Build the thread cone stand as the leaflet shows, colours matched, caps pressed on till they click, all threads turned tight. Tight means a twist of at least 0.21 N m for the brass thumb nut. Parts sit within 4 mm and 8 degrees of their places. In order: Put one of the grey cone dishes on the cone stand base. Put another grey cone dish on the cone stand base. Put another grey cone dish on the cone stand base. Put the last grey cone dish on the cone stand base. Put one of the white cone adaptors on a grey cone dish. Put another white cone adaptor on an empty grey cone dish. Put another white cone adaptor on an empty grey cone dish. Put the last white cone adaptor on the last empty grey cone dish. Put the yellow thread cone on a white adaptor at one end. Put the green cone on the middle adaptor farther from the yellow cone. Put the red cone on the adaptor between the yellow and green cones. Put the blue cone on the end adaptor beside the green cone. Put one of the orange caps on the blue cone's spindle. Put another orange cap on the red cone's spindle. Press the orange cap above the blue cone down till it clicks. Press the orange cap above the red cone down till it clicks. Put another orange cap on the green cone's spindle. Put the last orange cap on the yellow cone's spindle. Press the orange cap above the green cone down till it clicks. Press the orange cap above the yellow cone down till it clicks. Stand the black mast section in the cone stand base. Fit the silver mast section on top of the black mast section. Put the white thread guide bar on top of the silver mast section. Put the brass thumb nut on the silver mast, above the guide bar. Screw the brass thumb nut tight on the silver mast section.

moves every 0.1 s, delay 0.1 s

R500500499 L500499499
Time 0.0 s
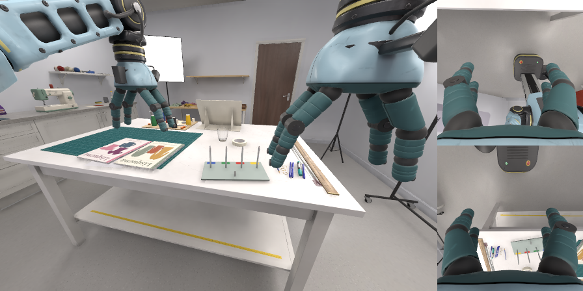C523 R538522293500600500402500521112t519434631i519566631m481566631r481434631e581500239 L454523341500600500598500479112t519566631i519434631m481434631r481566631e431505278 E513522

E493501
E474502
E447505
L501500498 E416508
E387511
E362513
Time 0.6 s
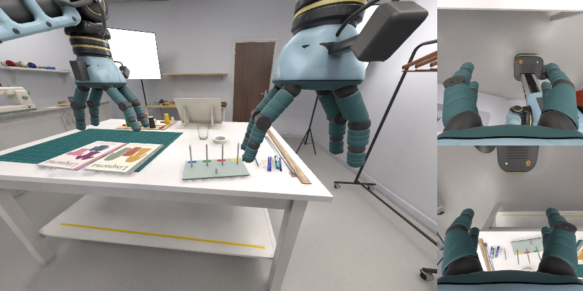C524 R525522298500600500400500504112t519434631i519566631m481566631r481434631e577500253 L435522331500600500600500496112t519566631i519434631m481434631r481566631e423505265 E502523

E345515
E335516
E333516
E340515
E354514
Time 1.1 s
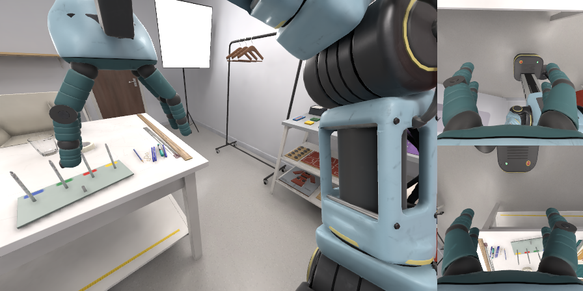C529 R467520293500600500428500431112t519434631i519566631m481566631r481434631e536498299 L381521251500600500572500569112t519566631i519434631m481434631r481566631e420503197 E456528

E376512
E404509
E436506
hold
hold
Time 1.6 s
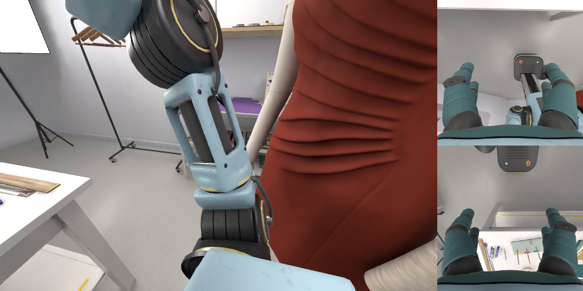C532 R435519260500600500483500401112t519434631i519566631m481566631r481434631e487497306 L391519175500600500517500599112t519566631i519434631m481434631r481566631e454502154 E420531

hold
hold
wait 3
E505500
E519500
E540501
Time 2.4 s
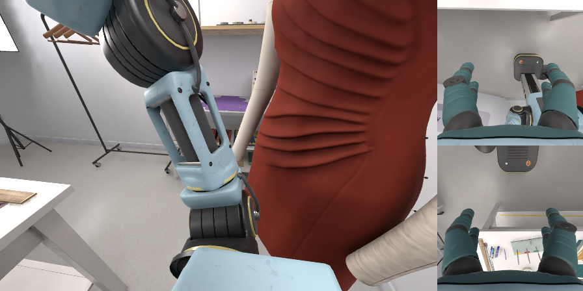C532 R434519257500600500488500401112t519434631i519566631m481566631r481434631e483496305 L394519169500600500512500599112t519566631i519434631m481434631r481566631e458502152 E417532

E566501
E592502
E616502
E637503
E654503
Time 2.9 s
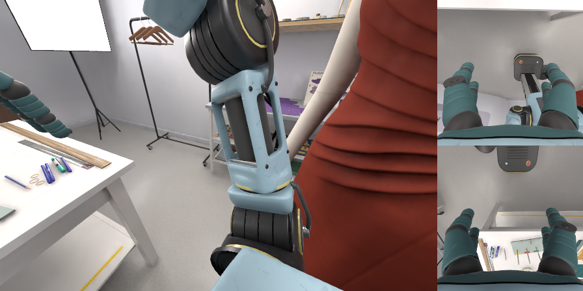C533 R448518279500600500454500411112t519434631i519566631m481566631r481434631e511496307 L380519211500600500546500589112t519566631i519434631m481434631r481566631e434501172 E438532

E668503
E677504
E682504
E681504
E676504
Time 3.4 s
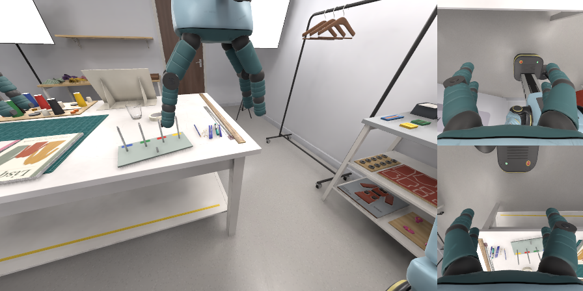C534 R507518302500600500402500480112t519434631i519566631m481566631r481434631e569496271 L412519312500600500598500521112t519566631i519434631m481434631r481566631e416501246 E488533

E666503
E652503
E634503
E612502
E587502
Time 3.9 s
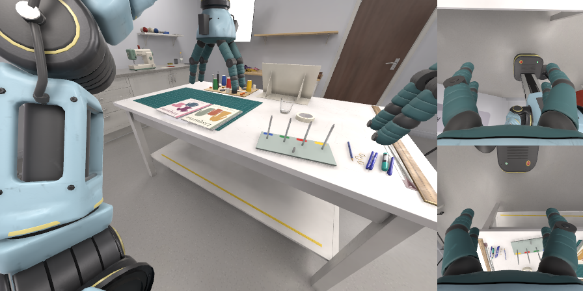C535 R562518272500600500421500562112t519434631i519566631m481566631r481434631e578495204 L509518351500600500579500438112t519566631i519434631m481434631r481566631e460501305 E538534

E560501
hold
hold
hold
hold
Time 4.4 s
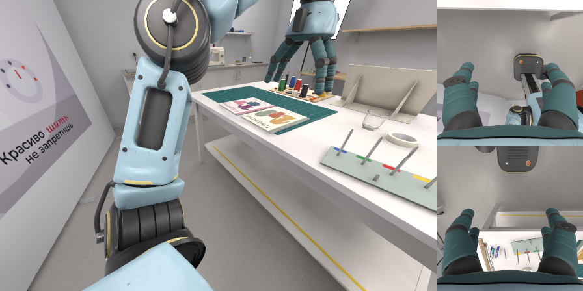C535 R573517250500600500445500584112t519434631i519566631m481566631r481434631e566495182 L548518343500600500555500416112t519566631i519434631m481434631r481566631e487500315 E557534

hold
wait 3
B500502500
B501506500
R499499499 B502510500
B503513500
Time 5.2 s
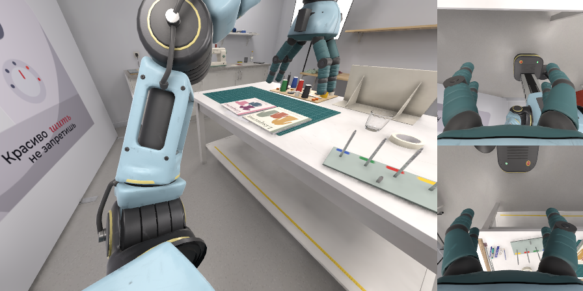C535 R573517250500600500446500584112t519434631i519566631m481566631r481434631e566495181 L548518343499600500554500416112t519566631i519434631m481434631r481566631e488501315 E557534

B503516500
B504520500
B504524500
B505527500
B505530500
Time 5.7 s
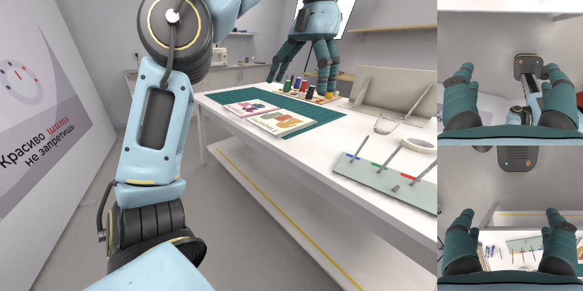C535 R573517250500600500446500584112t519434631i519566631m481566631r481434631e566495181 L548518343500600500554500416112t519566631i519434631m481434631r481566631e488500315 E557534

B506534500
B507537500
B508540500
B508543500
B508546500
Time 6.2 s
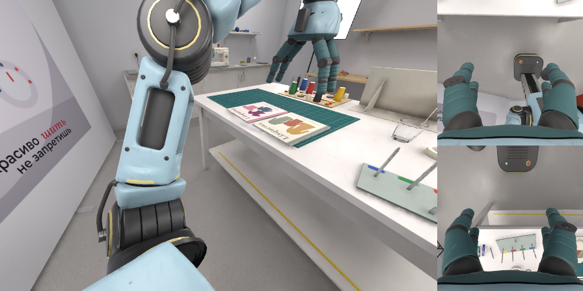C535 R573517250500600500446500584112t519434631i519566631m481566631r481434631e567495179 L548518343500600500554500416112t519566631i519434631m481434631r481566631e489500313 E557534

B509549500
B510551500
B510554500
B510556500
B511559500
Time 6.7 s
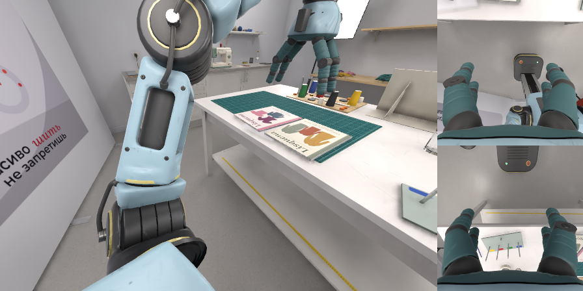C535 R573517250500600500446500584112t519434631i519566631m481566631r481434631e567495179 L548518343499600500554500416112t519566631i519434631m481434631r481566631e489500312 E557534

B512561500
B512563500
B512565500
B512567500
B513568500
